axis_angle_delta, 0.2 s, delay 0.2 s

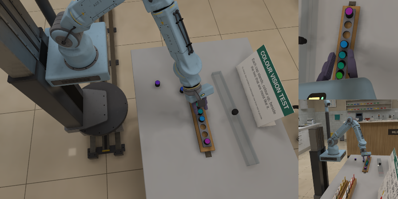R 536 -374 66, 20 -60 -78, -95 -31 0, 33. Base. Camera 320 -659 837, 4 42 -91, 99 -13 -2

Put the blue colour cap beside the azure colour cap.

position: -2.3 6.3 0.7; rotation: 0.15 0.07 0.99 6.0
base: 0.0 0.0 0.0
